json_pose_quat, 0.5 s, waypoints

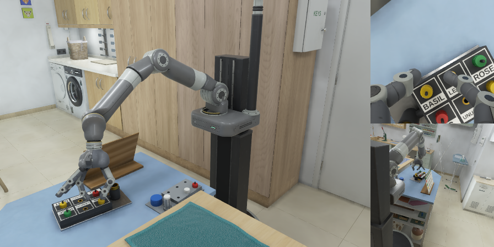R 800 50 106, 23 27 -93, 76 -65 1, 36, tips 0 -30 176, 30 125 157, 0 29 178, -30 125 157. Base. Camera 1181 979 737, -64 -69 -34, -73 68 -1
{"arm": {"position": [0.800, 0.050, 0.106], "rotation": [0.073, -0.892, -0.414, -0.165], "gripper": 0.036, "thumb": [0.000, -0.030, 0.176], "index": [0.030, 0.125, 0.157], "middle": [0.000, 0.029, 0.178], "ring": [-0.030, 0.125, 0.157]}, "base": [0.000, 0.000, 0.000]}

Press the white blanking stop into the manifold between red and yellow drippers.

{"arm": {"position": [0.625, 0.122, 0.106], "rotation": [0.044, -0.873, -0.479, -0.083], "thumb": [0.000, -0.031, 0.176], "ring": [-0.030, 0.124, 0.157]}}
